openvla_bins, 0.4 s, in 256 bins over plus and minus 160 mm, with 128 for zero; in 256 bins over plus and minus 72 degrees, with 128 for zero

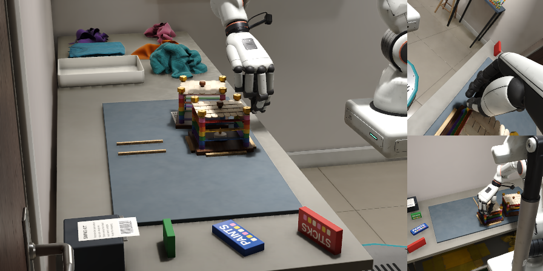R 142 -83 1823, 1 93 36, 38 33 -86, 0, tips 21 58 177, 33 77 178, 9 78 178, -14 57 94, -31 56 85. Base. Camera 711, 0 -93 -36

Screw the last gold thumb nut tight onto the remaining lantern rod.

130 128 128 128 201 156 1 130 141 123 126 123 125 128 123 125 128 128 125 129 128 125 128 128 128
